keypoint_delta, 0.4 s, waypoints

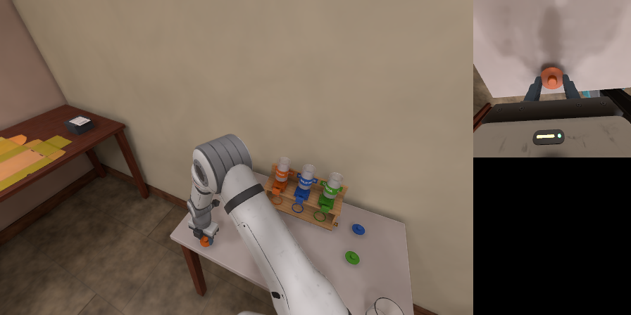R -127 832 457, 0 100 -1, 89 -1 -45, 42. Base. Camera 856, 0 65 76, 100 0 0

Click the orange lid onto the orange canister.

R500499499537501481463501519 B500500500
